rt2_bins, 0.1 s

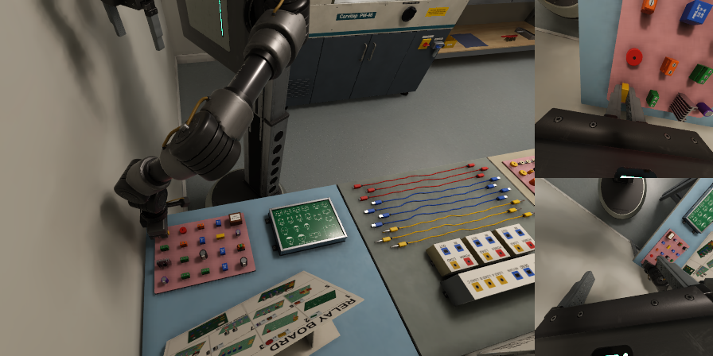R 355 61 513, 0 0 -100, -34 94 0, 110. L 541 254 27, 6 -4 -100, 47 88 0, 10. Camera 560 717 813, -43 -42 -80, -74 67 5

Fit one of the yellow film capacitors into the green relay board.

0 128 128 128 128 128 128 0 128 128 129 128 128 128 238
